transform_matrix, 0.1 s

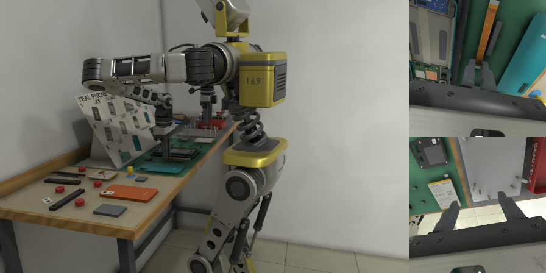R 309 -297 90, 0 0 -100, 26 -96 0, 75. L 296 63 24, 0 0 -100, -24 97 0, 12. Base. Camera -411 991 410, 48 -84 -27, -87 -49 -3
right matrix: 0.965 0.263 0.005 0.309 0.263 -0.965 0.004 -0.297 0.005 -0.002 -1.000 0.090; gripper: 0.075
left matrix: -0.971 -0.238 -0.001 0.296 -0.238 0.971 0.002 0.063 0.001 0.002 -1.000 0.024; gripper: 0.012
base: 0.000 0.000 0.000

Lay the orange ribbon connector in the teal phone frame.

right matrix: 0.965 0.263 0.005 0.310 0.263 -0.965 0.004 -0.297 0.005 -0.002 -1.000 0.090
left matrix: -0.973 -0.229 -0.001 0.306 -0.229 0.973 0.002 0.042 0.001 0.002 -1.000 0.052; gripper: 0.010
